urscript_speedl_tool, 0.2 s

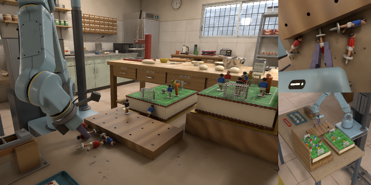R -157 269 489, 41 84 36, 66 0 -76, 9. Base. Camera 286, 0 27 96, 100 -1 0

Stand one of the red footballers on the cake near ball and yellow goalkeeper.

speedl(in_tool([0.014, -0.001, -0.023, 0.00, 0.00, 0.00]), a=5)
rq_move(255)
set_base([0.000, 0.000, 0.00])
